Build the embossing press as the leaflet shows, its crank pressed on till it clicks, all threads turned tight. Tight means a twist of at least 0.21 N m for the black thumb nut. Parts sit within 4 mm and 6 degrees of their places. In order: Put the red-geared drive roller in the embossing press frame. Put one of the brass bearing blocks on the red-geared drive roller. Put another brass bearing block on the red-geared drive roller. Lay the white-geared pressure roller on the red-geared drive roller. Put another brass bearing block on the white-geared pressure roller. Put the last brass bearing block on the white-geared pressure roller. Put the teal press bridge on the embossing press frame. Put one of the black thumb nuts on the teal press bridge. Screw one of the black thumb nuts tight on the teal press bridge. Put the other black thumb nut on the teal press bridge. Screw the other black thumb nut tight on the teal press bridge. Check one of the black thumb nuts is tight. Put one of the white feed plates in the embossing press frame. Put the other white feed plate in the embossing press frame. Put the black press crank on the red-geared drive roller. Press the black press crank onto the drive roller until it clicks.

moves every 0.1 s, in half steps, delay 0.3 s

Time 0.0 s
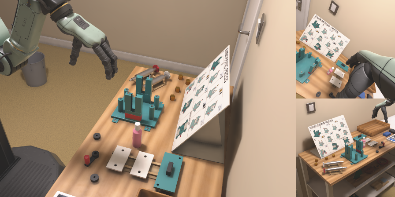C538 R463613432500600500595500470115t519487648i527625649m505626650r484626645e386624457

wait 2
Ri501500500m501500500r500488501
Ri502500500m502500500r500451492
Ri503500500m502500500r502430465
Rm502500500r503440438
Rr504472444
Rr501494469
hold
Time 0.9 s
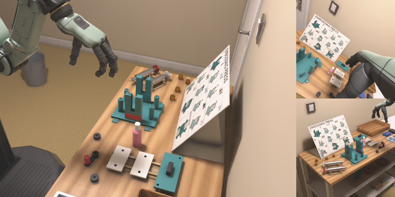C538 R463613432500600500595500470115t519487648i529625649m507626650r483577636e386624457

Ri500499500
R501502503t500504501i500494501m500496500
R502504510499502497500t500507501i500491501m500493500
R508514527496504490500t500510501i500489500m500490500
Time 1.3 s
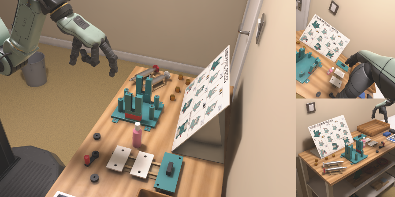C538 R463613432500600500595500470115t519487647i530625649m508626650r486548580e386624457

R514526549493506482500t500510500i500489500m500489500
R520536571492510479500t500510500i500490500m500489500
R526542587492512477500t500510500i501490500m500489500
R530546593494512478500t500511500i500489500m500489500
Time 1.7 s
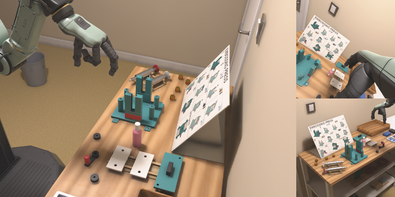C538 R465615436505600498594494468100t520496649i530613650m508617650r486548580e383626460

R532550594496512483500t500511500i500489500m500489500
R534550595499512487500t500511500i500489500m500489500
R536552600500514489500t500510500i500495500m500489500
R539556608501514492500t500510500i500495500m500495500
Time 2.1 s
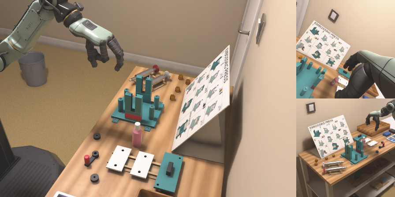C538 R471624455520598491589478460074t520509649i531600650m508603650r486548580e368631471

R540556610502514496500t500502500i500496500m500495500
R541554609503514499500t500502500m500497500
R543554608501516503500t500502500r500500499
R541554607500516504500t501517497i499492498m500492498r500500497
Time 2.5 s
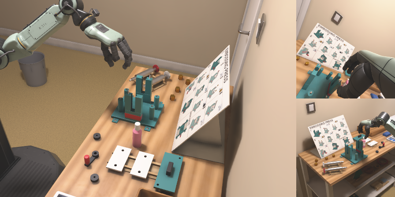C538 R480636478525596488582472451051t520521649i531591650m508592650r486548580e364632477

R538550601499512506500t500502500i501500500m500499500r500500499
R535546591498512510500i500502500r500500501
R531538581497510512500t499493501
R527532568497508512500r500500501
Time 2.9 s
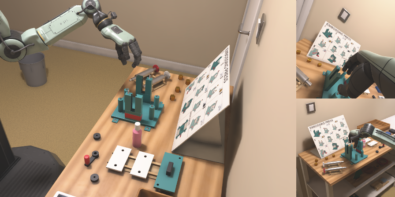C538 R489648501522596485576474441037t520529648i530585649m508586649r486548578e376628486

R526530561497508512500
R523528558496508514500
R520524550496506514500
R518520540495504513500
